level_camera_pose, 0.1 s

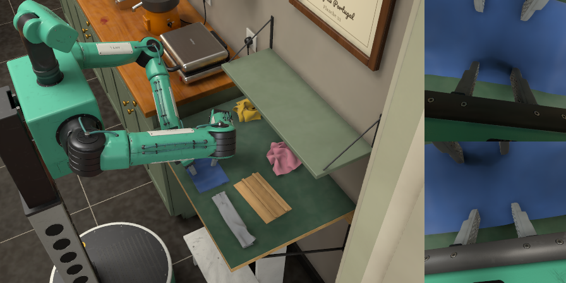R -84 1488 1320, -23 97 -12, -45 0 89, 50. L -164 1487 1275, 23 97 12, 45 0 -89, 50. Base. Camera 1504, -4 72 69, 100 5 0
R479872580477597488455500589050 L459872569523597512545500411050 B500500500

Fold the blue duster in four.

R479872580477596488455500589040 L459872569523597512545500411042
